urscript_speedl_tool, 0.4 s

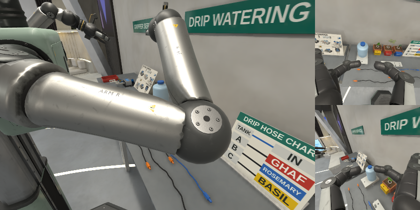R 20 21 735, 4 8 100, 99 9 -5, 28, tips 0 -24 129, 23 101 131, 0 22 130, -23 101 131. L -304 53 1006, 77 53 35, 42 -2 -91, 28, tips 0 24 129, 23 -102 129, 0 -22 131, -23 -102 129. Base. Camera 1452, -1 46 89, 100 3 0

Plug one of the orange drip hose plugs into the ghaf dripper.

speedl(in_tool([0.000, 0.000, -0.002, 0.00, 0.00, 0.00]), a=5) # right
rq_move(198) # right
set_thumb([0.000, 0.000, 0.000]) # right
set_index([0.000, 0.000, 0.000]) # right
set_middle([0.000, 0.000, 0.000]) # right
set_ring([0.000, 0.000, 0.000]) # right
speedl(in_tool([0.001, 0.002, -0.001, 0.00, 0.00, 0.00]), a=5) # left
rq_move(198) # left
set_thumb([0.000, 0.000, 0.000]) # left
set_index([0.000, 0.000, 0.000]) # left
set_middle([0.000, 0.000, 0.000]) # left
set_ring([0.000, 0.000, 0.000]) # left
set_base([0.133, 0.208, 0.039])
